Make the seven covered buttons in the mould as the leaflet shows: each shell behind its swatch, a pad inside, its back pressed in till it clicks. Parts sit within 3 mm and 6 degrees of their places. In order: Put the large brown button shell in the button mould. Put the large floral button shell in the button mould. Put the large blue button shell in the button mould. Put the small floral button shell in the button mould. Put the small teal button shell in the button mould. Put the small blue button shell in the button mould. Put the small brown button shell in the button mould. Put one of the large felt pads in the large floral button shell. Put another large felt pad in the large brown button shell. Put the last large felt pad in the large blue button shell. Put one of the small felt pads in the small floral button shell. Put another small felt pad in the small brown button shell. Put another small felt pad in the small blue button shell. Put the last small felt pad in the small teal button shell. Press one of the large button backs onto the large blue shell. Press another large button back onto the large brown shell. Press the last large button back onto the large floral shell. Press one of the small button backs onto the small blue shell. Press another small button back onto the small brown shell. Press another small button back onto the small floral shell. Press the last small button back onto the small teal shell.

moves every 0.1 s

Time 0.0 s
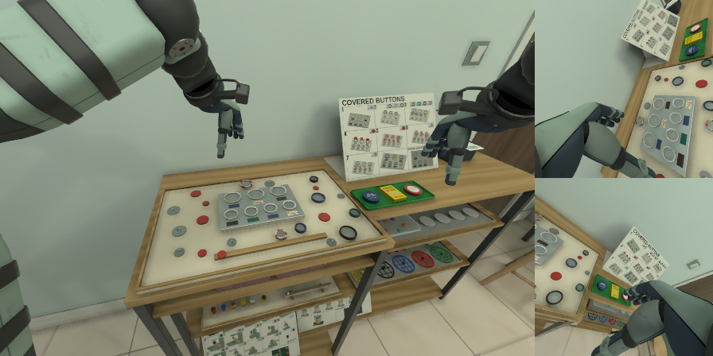C533 R575545331500600500525500597081t513490603i518589604m503590605r489590602e579515244 L480545355501600500475500403081t513510603i518411604m503411605r489410602e436515281 E515533

R500499499 L500499499
R500498499 L500498499
R500494499e500495502 L500495499e501495501
R500489498e501489501 L500489498e500489501
R499483498e501483501 L499482498e500483502
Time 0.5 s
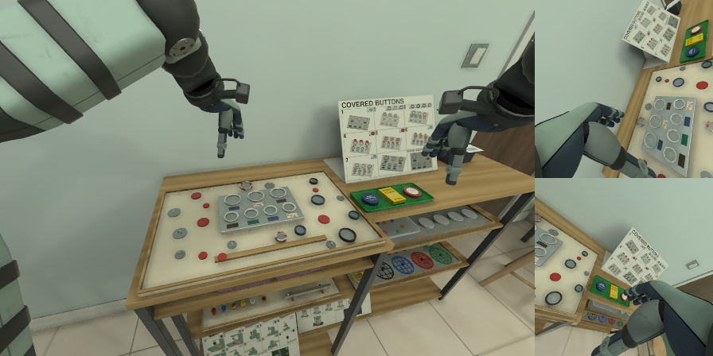C533 R575545331500600500525500597081t513490603i518589604m503590605r489590602e579515244 L480545355501600500475500403081t513510603i518411604m503411605r489410602e436516280 E515533

R499478498e499480502 L499478498e501480501
R500473499e496478503 L500474499e504478501
R500473499e495478503 L500473499e505477500
R500476499e497478502 L500476499e503478501
R500477499e498478502 L500477499e502478501
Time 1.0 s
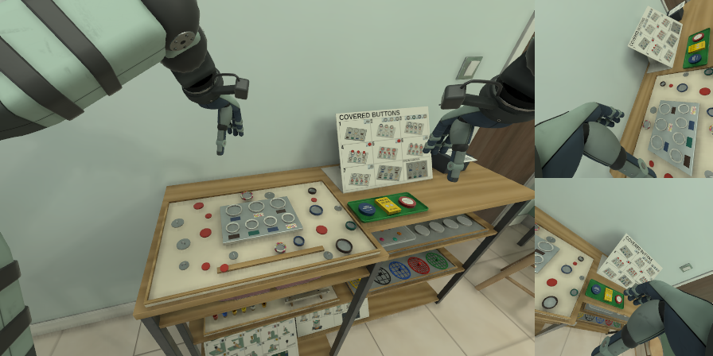C533 R575543331500600500525500597081t513490603i518589604m503590605r489590602e577515244 L480544355501600500475500403081t513510603i518411604m503411605r489410602e437516280 E515533

R500477499e499479502 L500477499e502479501
R500478499e500479502 L500478499e501479501
R499479499e500479502 L500478499e500479502
R499478499e500478501 L500478499e501479502
R500477498e499478502 L499477499e501478501
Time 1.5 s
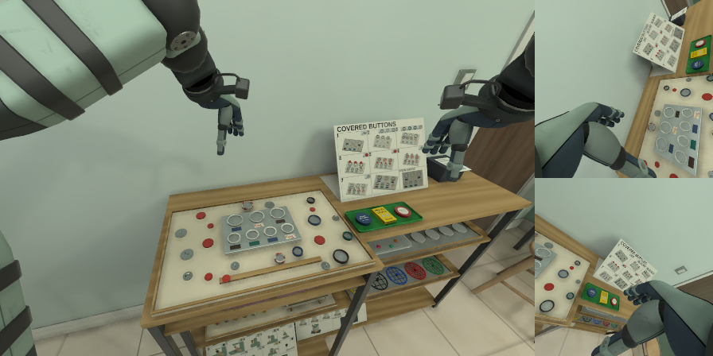C533 R575543331500600500525500597081t513490603i518589604m503590605r489590602e577515244 L480544355501600500475500403081t513510603i518411604m503411605r489410602e437516280 E515533

R500477498e500479502 L499477498e501479501
R500479499e501479502 L500478498e500479501
R500478499e500479502 L500478499e501479502
R500478499e500479502 L500478499e501479501
R499477498e499479502 L500478499e502479501
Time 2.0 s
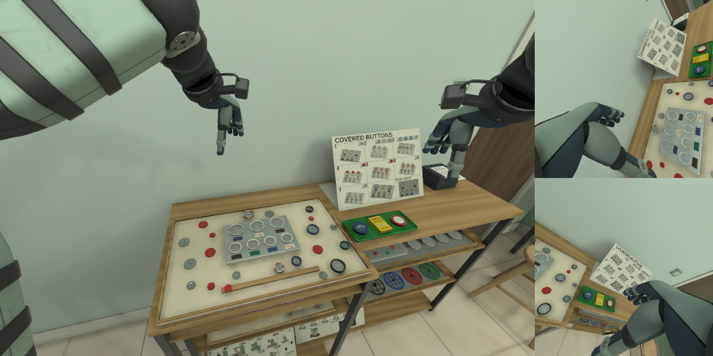C533 R575543331500600500525500597081t513490603i518589604m503590605r489590602e578515244 L480544355501600500475500403081t513510603i518411604m503411605r489410602e437516280 E515533

R500478498e499479501 L500478498e501479501
R500478498e499479501 L500478498e501479502
R500479499e500479502 L500478498e501479502
R500480499e501480502 L499480499e500480502
R500484499e504481501 L499484499e497481503
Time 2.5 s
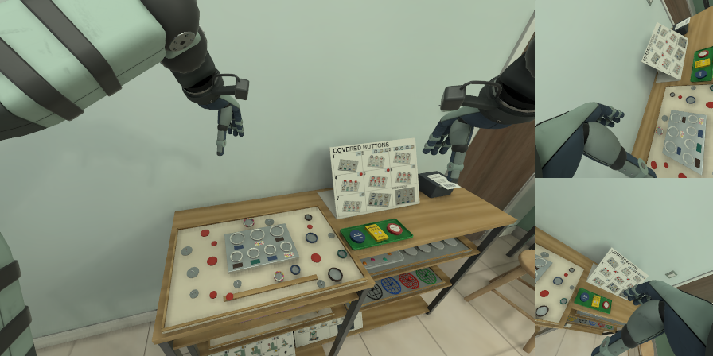C533 R575544331500600500525500597081t513490603i518589604m503590605r489590602e578515244 L480544355501600500475500403081t513510603i518411604m503411605r489410602e437516280 E515533

R499489499e504485501 L500489499e497486503
R499494498
hold
hold
hold
R500499499
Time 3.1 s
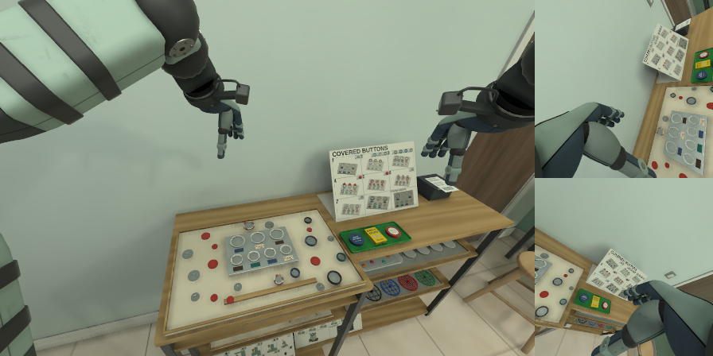C533 R575545331500600500525500597081t513490603i518589604m503590605r489590602e579514244 L480545355501600499475500403081t513510603i518411604m503411605r489410602e436515280 E515533

B503498506
B508493518
L500499500 B515487533
B522482547
B528478559
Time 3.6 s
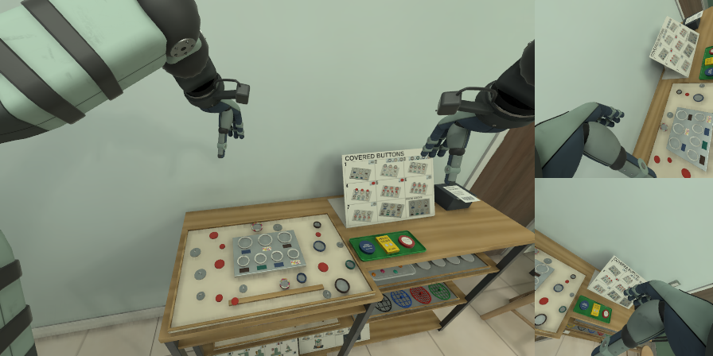C533 R575545332500600500525500597081t513490603i518589604m503590605r489590602e579515246 L480545356501600500475500403081t513510603i518411604m503411605r489410602e437515282 E515533

B532475568
B534473573
B535473575
B535473573
B533475569
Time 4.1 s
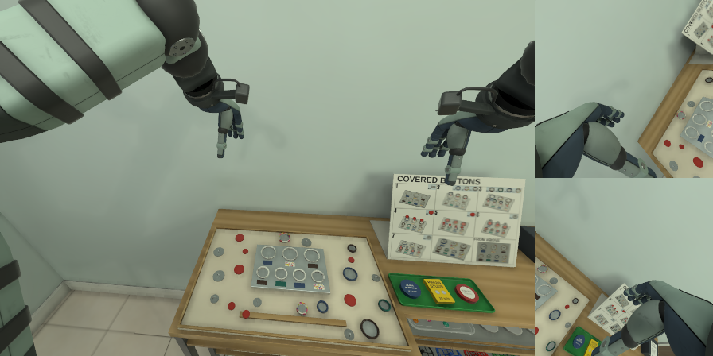C533 R575545331500600500525500597081t513490603i518589604m503590605r489590602e578515244 L480545355500600500475500403081t513510603i518411604m503411605r489410602e436515281 E515533

B528478561
B523482550
B517486537
B510491522
hold
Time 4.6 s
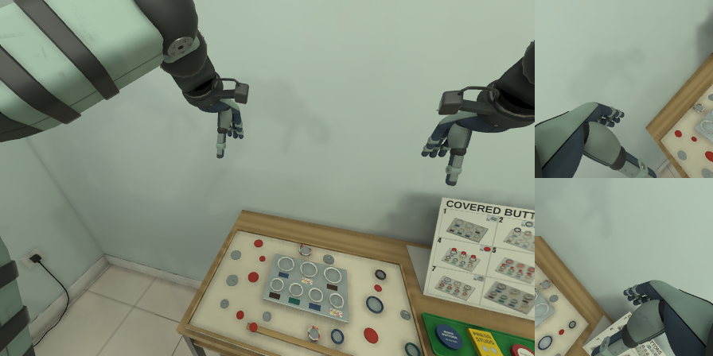C533 R575545330500600499525500597081t513490603i518589604m503590605r489590602e578514243 L480545354500600499475500403081t513510603i518411604m503411605r489410602e435515279 E515533

hold
hold
hold
hold
hold
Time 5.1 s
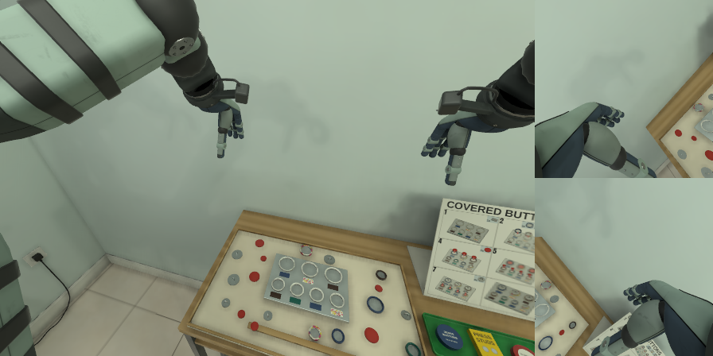C533 R575545331500600500525500597081t513490603i518589604m503590605r489590602e579515244 L480545355501600500475500403081t513510603i518411604m503411605r489410602e436515281 E515533

hold
hold
hold
hold
E500501
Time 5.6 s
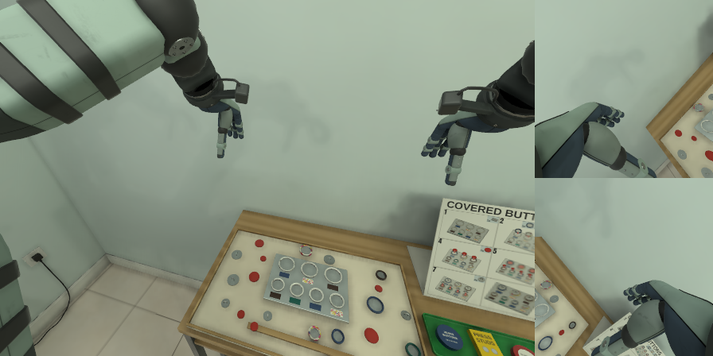C533 R575545331500600500525500597081t513490603i518589604m503590605r489590602e579515244 L480545355501600500475500403081t513510603i518411604m503411605r489410602e436515281 E515533

E497515
E492541
E486570
E483586
E484579
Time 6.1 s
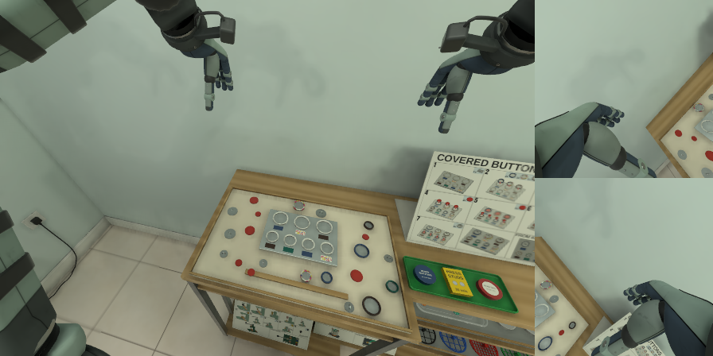C543 R571541335500600500521500598081t513490603i518589604m503590605r489590602e578511248 L476542356501600499478500402081t513510603i518411604m503411605r489410602e434511280 E513544

E489553
hold
hold
hold
hold
hold
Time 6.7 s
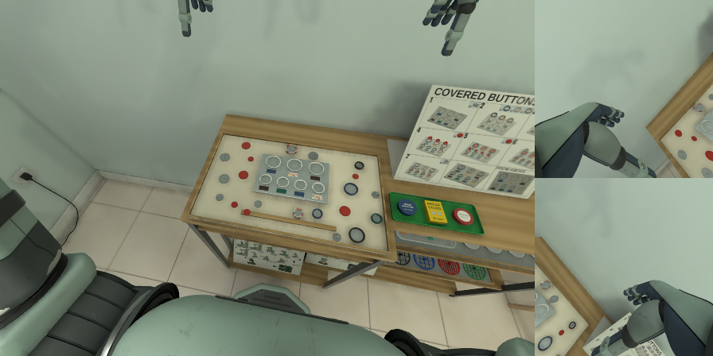C557 R566537342500600500517500599081t513490603i518589604m503590605r489590602e577506256 L470537358501600500483500401081t513510603i518411604m503411605r489410602e432507280 E510557

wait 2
Li499500500m500507500r500502500
Li497500500m500525495r500521501
Li496500500m501545478r501546487
Li496500500m502544461r502550465
Lm501526464r502534455
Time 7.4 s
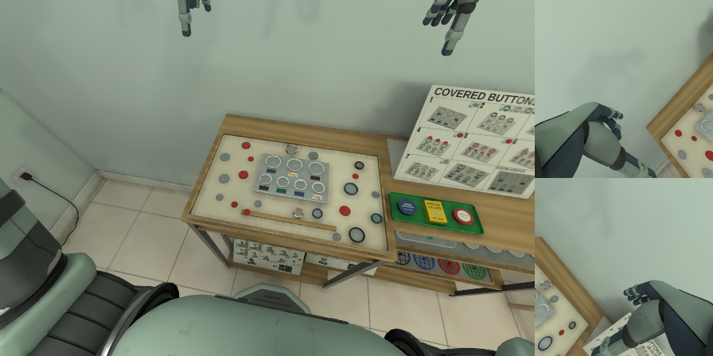C557 R566537342500600500517500599081t513490603i518589604m503590605r489590602e577506256 L470537358501600500483500401062t513510603i514412604m504460576r491461580e432507280 E510557

Lm500508482
Lm501502492
Lr500500495
hold
Ri499500500m500493500r500498500 Lm500500499
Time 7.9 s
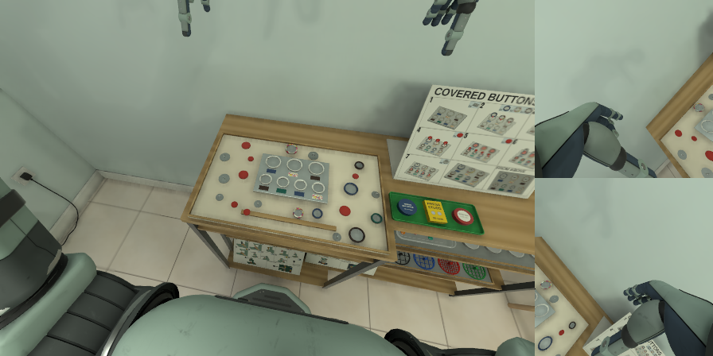C557 R566537342500600500517500599081t513490603i518589604m503589605r489590602e577506256 L470537358501600500483500401060t513511603i513412604m506464563r492466556e432507280 E510557

Ri497500500m500474495r500479500
Ri496500500m501455478r501454487
Ri496500500m502457461r502450465
Rm501474464r502467454
Rr501489469
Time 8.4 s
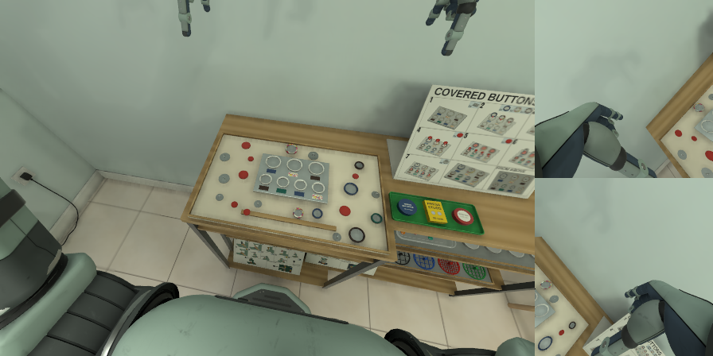C557 R566537342500600500517500599061t513490603i513588604m505538567r491534564e577506256 L470537358501600500483500401060t513511603i513412604m505464563r492466556e432507280 E510557

Rm501498492r501498486
Rr500500496
R500501498t500502501i500498501m500500499 L501501499t500498501i500502501
R500508495500498500500t500505501i500494501 L504508500500502500500t500495501i500506501
R500517491500495500500t500508501i500491501 L509517502501505500500t500492501i500509501
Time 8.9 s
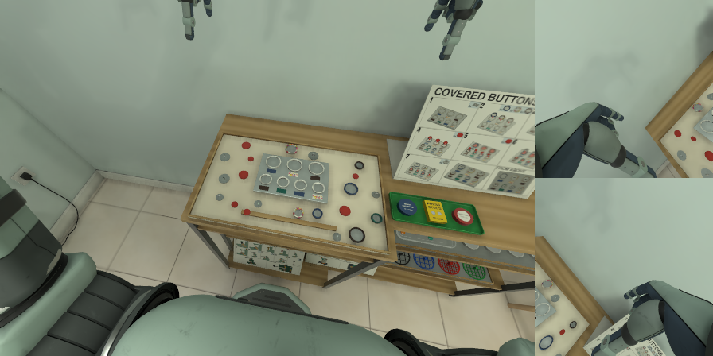C557 R566539341500600500515500599055t513492604i513583605m505537563r491534556e579507255 L471540359500600500481500402055t513508604i513417605m505464563r492466556e432507281 E510557

R500530486500492500500t500511501i500490500 L515530505501508500500t500489501i500510500
R500541482500490500500t500510501i500496500 L521540507500511500500t500490501i500504500
R500546481500488501500i500496500 L523546508500512500500i500504500
R500546481500488501500t500500499i500498500 L523546508500512500500t500500499i500502500
R499546480500488500500t500499500i500492500m500500499r500500499 L523546507500513499500t500501500i500508500m500500499r500500499
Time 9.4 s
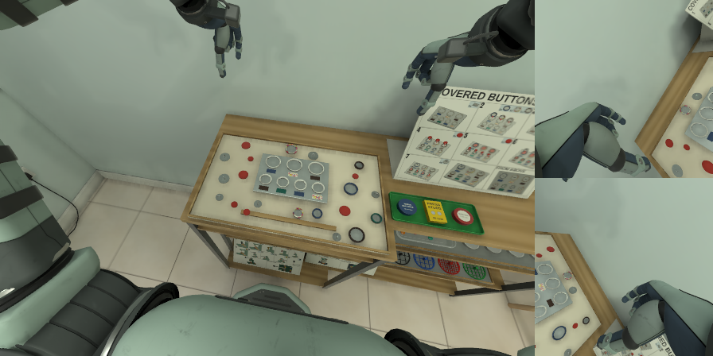C557 R566561332500600500496500600040t513503605i513574605m505537563r491534556e597515249 L482561363499600500462500407041t513498605i513426605m505464562r492466556e426514289 E510557

R499546479500488500500t500498499i500499500m500500499 L522545507500513499500t500502499i500501500m500499500r500499500
R499546479500487500500t500502500i499500500m501500500 L522545508500513499500t500498500i499500500m500499500r500499500
R499546479500488500500i500502500m500500501e527529495 L522546508500512500500i500498500m500500501r500500501
R499546480500488500500t500499500i500499500 L523546508500512500500t500501500i500501500
R500546480500488500500t500503500i501495500m500500499 L523546508500512499500t500497500i501505500m500501499r500500499e509525525
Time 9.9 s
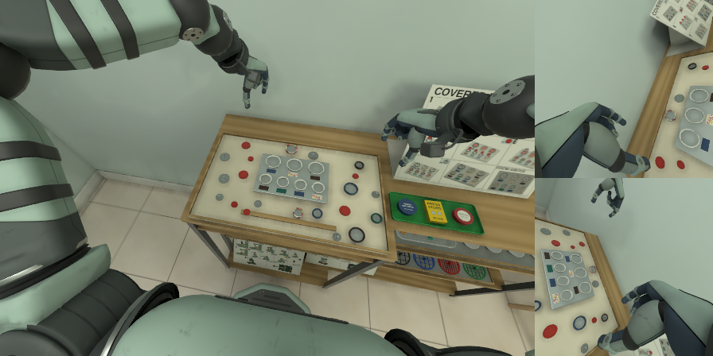C557 R566585322501600500474500596039t513503605i513572606m505537563r491534555e612529244 L494585368499600500442499418039t513497605i513428606m505463563r492466556e429524301 E510557

R499546480500488500500t500499500i500501500m500500499 L522545509500513499500t500501500i500499500m500500499r500500499e511527524
R498546479499488500500t500503500i500502500 L522546508500513499500t500499500i500499500e514527523
R499546479499488500500m500500501 L522545508501512499500t500498500i500497500e517527521
R499546479500488500500 L522546508501512499500i500499500e520528520
R499547480500488501500 L522546509500512500500e522532519
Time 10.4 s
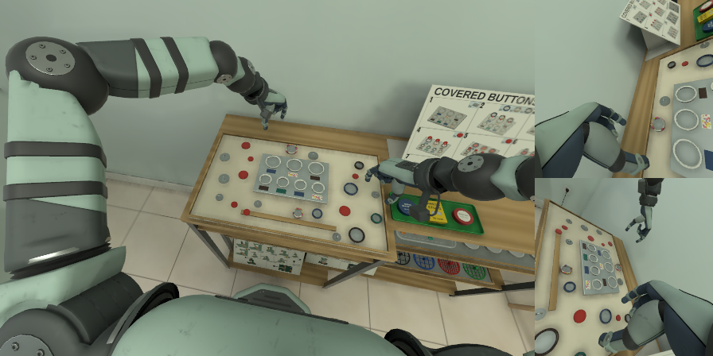C557 R566610312500600500453500588037t513506605i513573606m505537563r491534555e621544241 L506610374500600500425500434037t513495605i513427606m505463562r492466555e436538312 E510557

R499547480500488500500 L522546509500512500500
R499548480500488500500 L522547509500513499500
R499548480500488500500 L521547508501513499500
R499548480500488500500 L521548508501512500500
R499545481500489500500 L521544508501511500500
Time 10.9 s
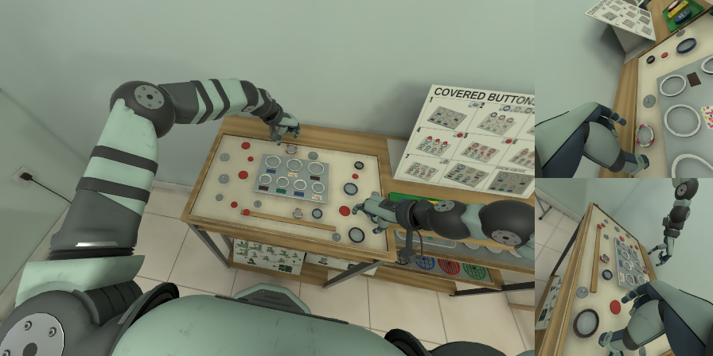C557 R565636302500600500435500576037t513506605i513573606m505537563r491534555e625559237 L517636379499600500412499452037t513494605i513427606m505463562r492466555e450556319 E510557

R500535485500491500500 L516535506500509499500
R500524490500494500500 L510523503500506499500
R498511494 L503511501
R498503497
L498499499
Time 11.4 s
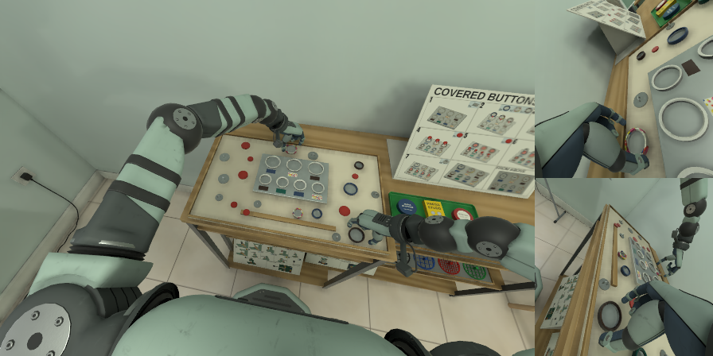C557 R565645299500600500430500571037t513506605i513573606m505537563r491534555e626563237 L521644380500600500409500459037t513494605i513427606m505463562r492466555e459567320 E510557

hold
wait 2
R499498499 L498499498
hold
R498498499
hold
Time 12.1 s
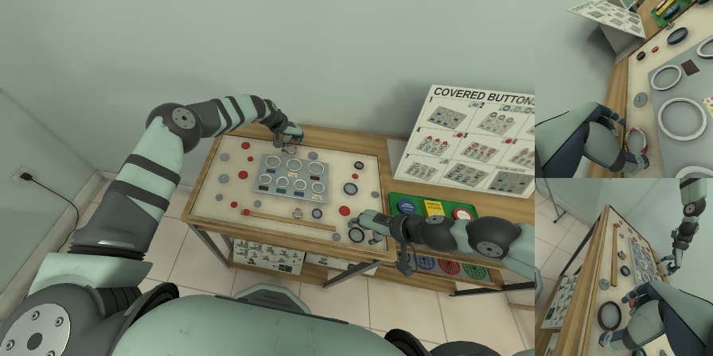C557 R565644299500600500430500572037t513506605i513573606m505537563r491534555e626563237 L521644380500600500409500458037t513494605i513427606m505463562r492466555e459567320 E510557

L498499499
hold
R498502500
R497506501
R497509500
R497508500
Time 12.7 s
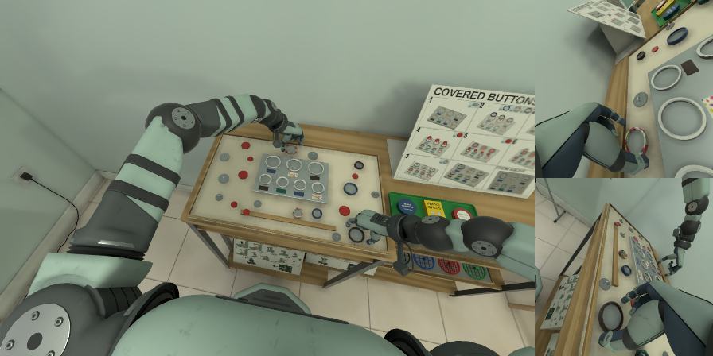C557 R565647299500600500430500571037t513506605i513573606m505537563r491534555e626563240 L521644380500600500409500458037t513494605i513427606m505463562r492466555e458567320 E510557

R499505499
hold
hold
hold
R498499499i500499500
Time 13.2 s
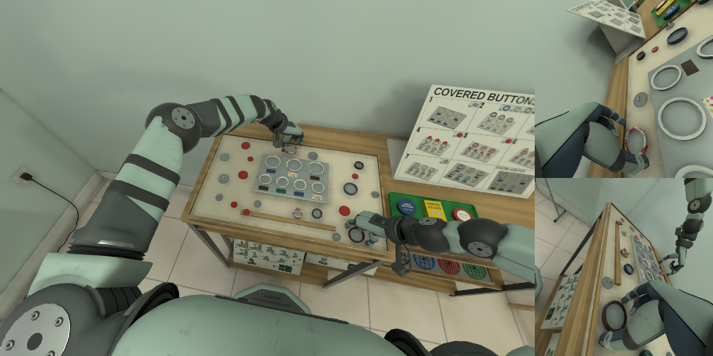C557 R565648299500600500430500572037t513506605i513573606m505537563r491534555e625563240 L521644380500600500409500458037t513494605i513427606m505463562r492466555e458567320 E510557

Rt500503500i500496500
R498500499
Ri500496500
Rt500503500i500496500
Ri500496500
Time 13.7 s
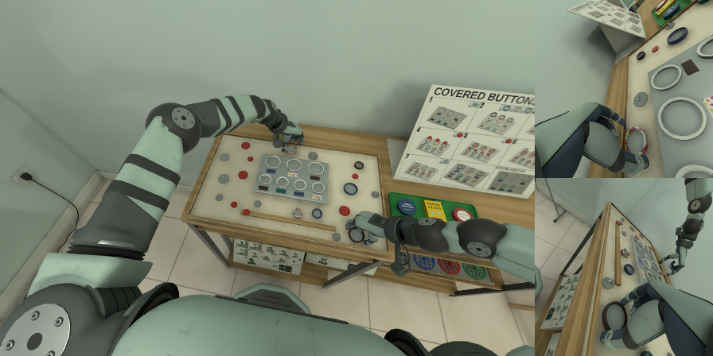C557 R564648299500600500430500572030t513509605i513568606m505537563r491534555e625563241 L521644380500600500409500458037t513494605i513427606m505463562r492466555e458567320 E510557

Rt500503500i500495500
R499498499t500503500i500495500
R499495499t500503500i500498500
R499492501i500496499m500500499
R496489507501502500500t500507499i501492499m500500498r500500498
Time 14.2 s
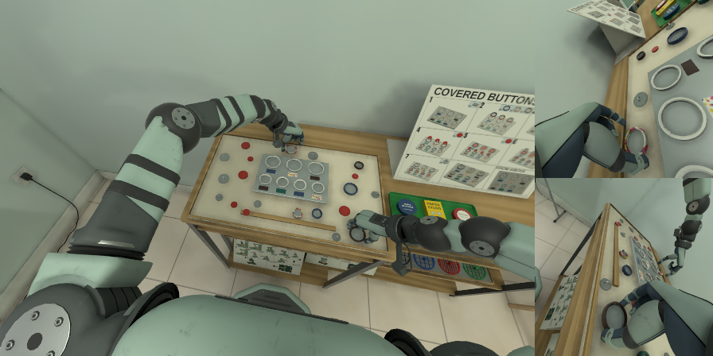C557 R564646300500600500430500572027t513510605i513564605m505537562r491534555e625563240 L521644380500600500409500458037t513494605i513427606m505463562r492466555e458567320 E510557

R492488516501504499500t500511498i501488498m500500497
R487488529500508499500m500500497r500500498e489486535
R483490540500511500500t500513498i501488498m500500497r500500498
R480492546500512500500m500500497r500500498
R479493547501512500500r500500498
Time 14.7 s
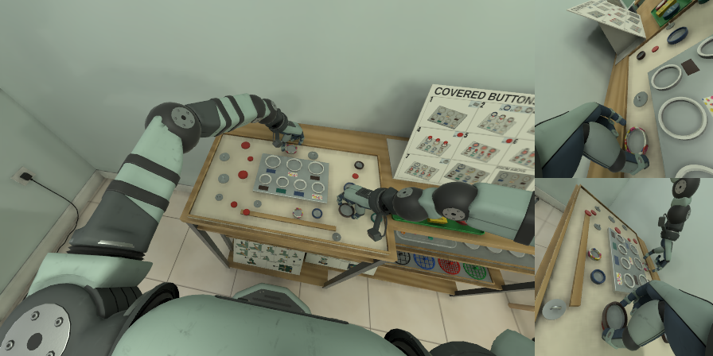C557 R557641318500600500443500582026t513512604i513563605m505537558r491534552e619555258 L521644380500600500409500458037t513494605i513427606m505463562r492466555e458567320 E510557

R479494546501512500500t501512499m500500497r500500498
R480496546501513500500
R480497546501513500500m500500498r500500498
R480498546501512500500m500500498r500501498
R480499546500512500500e463504535
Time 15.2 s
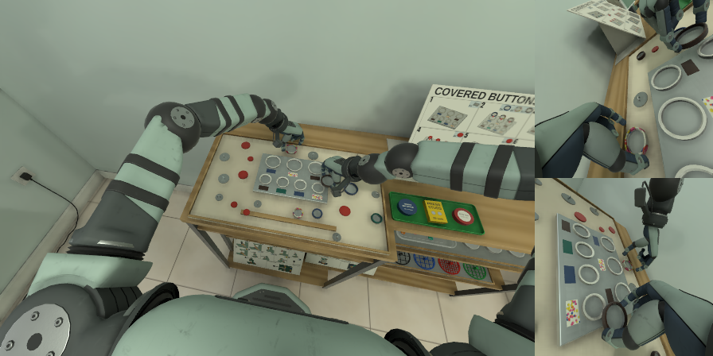C557 R547640343500600500463500593026t513512605i513563605m505537554r491535549e602551280 L521644380500600500409500458037t513494605i513427606m505463562r492466555e458566320 E510557

R481500544500512500500e465507530
R485502533501510500500m500501499r500501498e471509523
R490503522501506499500e479509516
R495501510501503499500
hold
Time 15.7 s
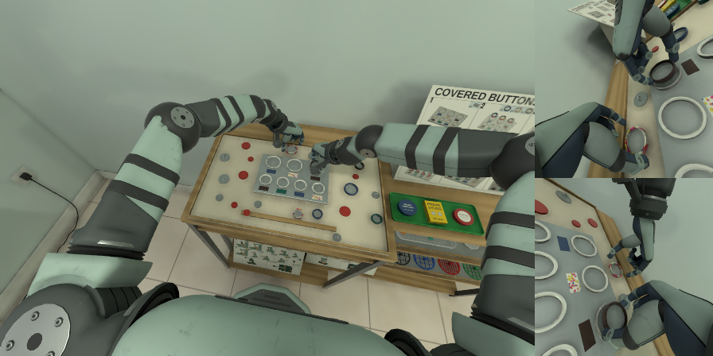C557 R541641356500600500475500597026t513512605i513563605m505538553r491536547e589555290 L521644380500600500409500458037t513494605i513427606m505463562r492466555e459566319 E510557

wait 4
R500500499
hold
hold
hold
R500502499 L500499500
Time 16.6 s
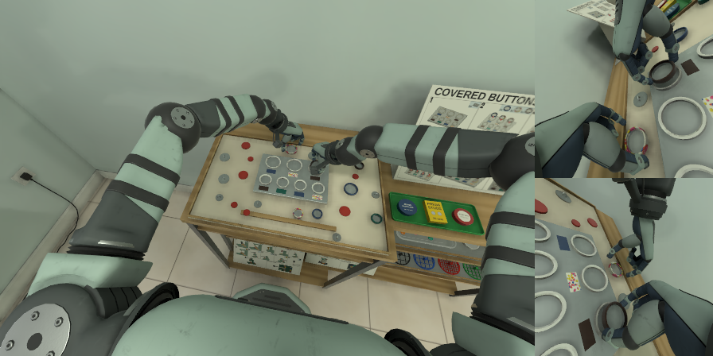C557 R541642356500600500475500597026t513512605i513563605m505538553r491536547e589555290 L521644380500600500409500458037t513494605i513427606m505463562r492466555e458566319 E510557

R501504500 L500499502
R501505500 L500499502
R500504499 L500500502
L500504500
R499500499 L499508499
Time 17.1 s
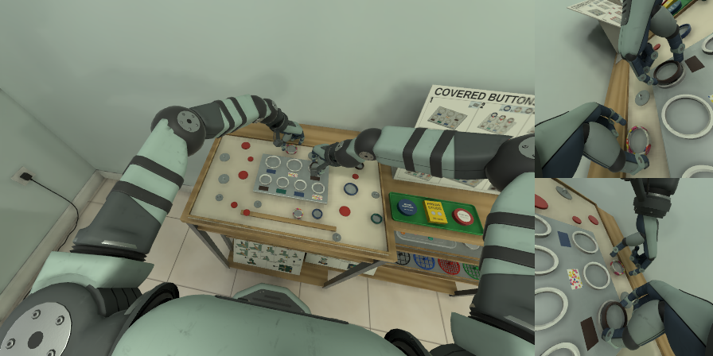C557 R541644356500600500475500597026t513512605i513563605m505538553r491536547e589556290 L521646381500600500409500458037t513494605i513427606m505463562r492466555e460568319 E510557

L499509498
L499507498
L499504499
L499501499
hold
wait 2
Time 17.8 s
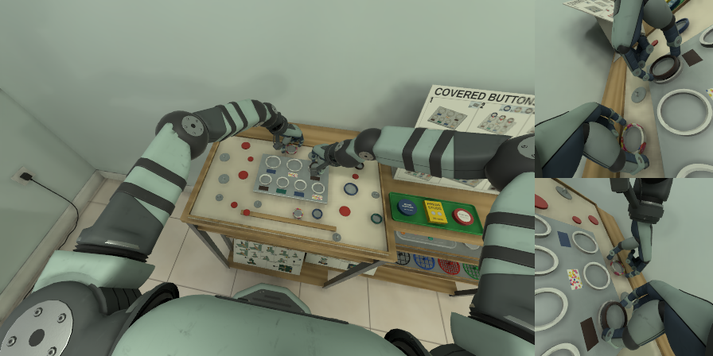C557 R541644356500600500475500597026t513512605i513563605m505538553r491536547e589556290 L521648382500600500409500458037t513494605i513427606m505463562r492466555e461571319 E510557

hold
L499499497
hold
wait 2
R500500499t500506499i500494499 L499499499t500499500i500502500
Rt499500500i500499500 L499500500t500497500i500504500
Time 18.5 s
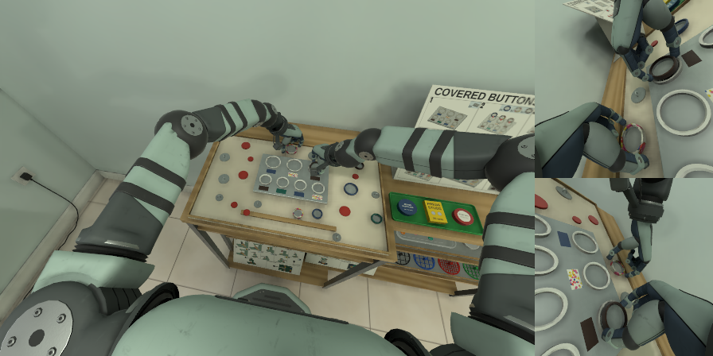C557 R541644356500600500475500597027t513511604i512563605m505538553r491536547e589556290 L521648381500600500409500458036t513494605i513428606m505463562r492466555e461570319 E510557

Rt500499500i500501500
L499500499i500504500
R499500498t500499500i500501500 Lt500497500i500504500
Ri500501500 Li500505500
R500498499t500495500i500505500 Lt500497500i500505500
